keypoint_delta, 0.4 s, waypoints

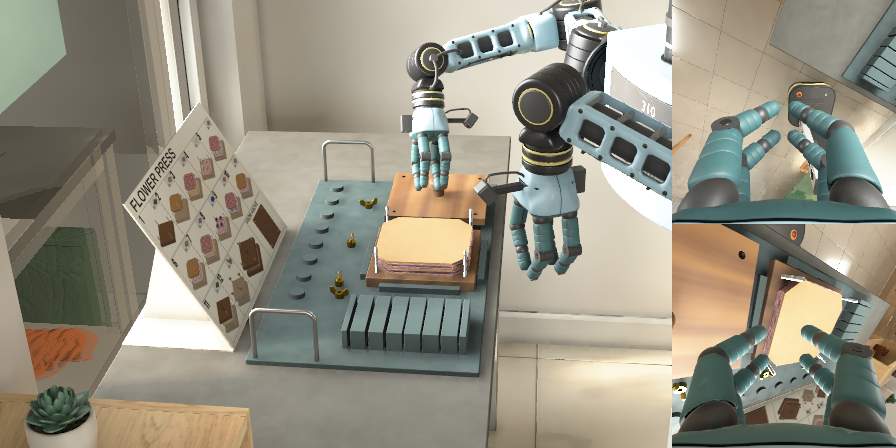R 130 907 1862, -2 85 -53, 14 -52 -84, 35, tips 19 -26 131, 19 25 131, -19 26 131, -19 -25 131. L 223 712 1216, 0 100 0, -27 0 96, 8, tips 19 12 131, 19 -12 131, -19 -12 131, -19 12 131. Base. Camera 1028, -2 47 88, 100 5 0

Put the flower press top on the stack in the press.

R495480509495512549557535558t500500500i500500500m500501500r500500500 L500500500t500500500i500500500m500500501r500500500 B500500500
